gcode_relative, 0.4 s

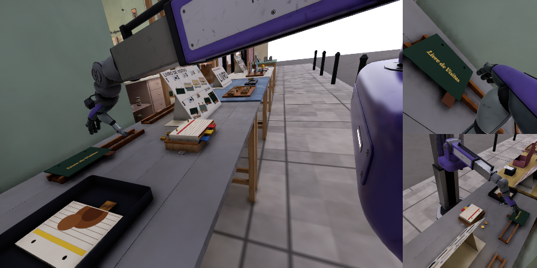R 802 30 894, 1 -16 -99, 97 22 -2, 93, tips 15 -31 109, 21 123 105, 4 125 109, -12 125 106, -30 119 83. Base. Camera 176 306 1107, 57 -73 -39, -81 -57 -12

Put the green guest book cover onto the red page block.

G91 G1 X61.3 Y76.2 Z-16.1 A0.3 B0.8 C-0.1 S93.1
